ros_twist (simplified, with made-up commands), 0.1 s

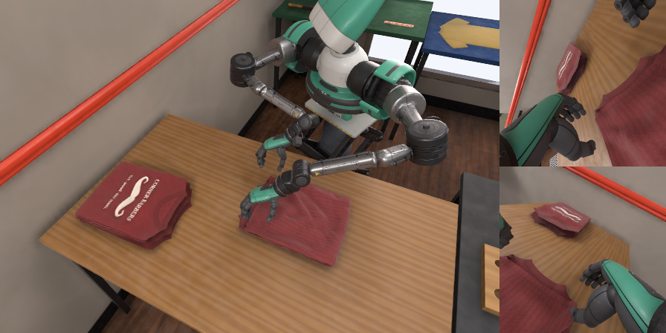R 441 56 899, 21 12 -97, 57 -82 3, 51, tips 15 14 124, 21 80 126, 4 79 125, -12 80 122, -27 82 109. L 607 193 896, 31 18 -93, -51 86 -1, 51, tips 15 -14 124, 21 -80 125, 4 -80 125, -12 -81 121, -28 -83 110. Base. Camera 959 629 1746, -40 -54 -74, -79 62 -3

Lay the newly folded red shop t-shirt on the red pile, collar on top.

right_twist: {linear: {x: -0.023, y: 0.061, z: -0.049}, angular: {x: 0.06, y: 0.01, z: -0.26}}
right_gripper: {position: 0.051}
right_thumb: {thumb_x: 0.000, thumb_y: 0.000, thumb_z: 0.000}
right_index: {index_x: 0.000, index_y: 0.000, index_z: 0.000}
right_middle: {middle_x: 0.000, middle_y: 0.000, middle_z: 0.000}
right_ring: {ring_x: 0.000, ring_y: 0.000, ring_z: 0.000}
right_little: {little_x: 0.000, little_y: 0.000, little_z: 0.000}
left_twist: {linear: {x: 0.029, y: -0.065, z: -0.046}, angular: {x: 0.04, y: 0.01, z: -0.07}}
left_gripper: {position: 0.050}
left_thumb: {thumb_x: 0.000, thumb_y: 0.000, thumb_z: 0.000}
left_index: {index_x: 0.000, index_y: 0.000, index_z: 0.000}
left_middle: {middle_x: 0.000, middle_y: 0.000, middle_z: 0.000}
left_ring: {ring_x: 0.000, ring_y: 0.000, ring_z: 0.000}
left_little: {little_x: 0.000, little_y: 0.000, little_z: 0.000}
cmd_vel: {linear: {x: 0.000, y: 0.000}, angular: {z: 0.00}}
